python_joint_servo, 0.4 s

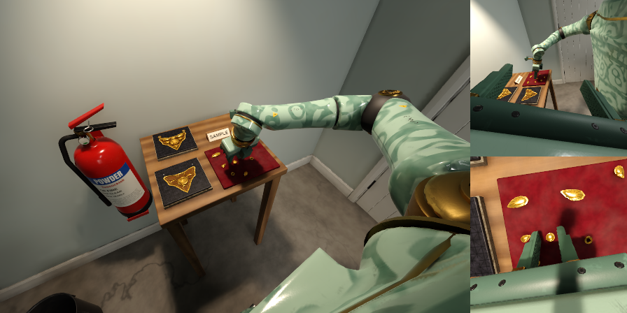R joints 81 59 -86 111 -145 84 34, 528 -290 837, 34 -1 -94, -3 -100 0, 28. L joints 27 42 26 121 -80 109 -93, 358 256 1148, 2 -100 -7, -91 1 -41, 110. Torso joints 262. Camera 164 -45 1298, 57 -39 -72, -56 -83 0
right.servo_j([1.419, 1.037, -1.497, 1.938, -2.524, 1.461, 0.590])
right.gripper.move(0.028)
left.servo_j([0.479, 0.728, 0.459, 2.110, -1.396, 1.894, -1.617])
left.gripper.move(0.110)
torso.move(0.262)

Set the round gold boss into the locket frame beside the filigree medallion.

right.servo_j([1.390, 1.039, -1.497, 1.926, -2.522, 1.413, 0.578])
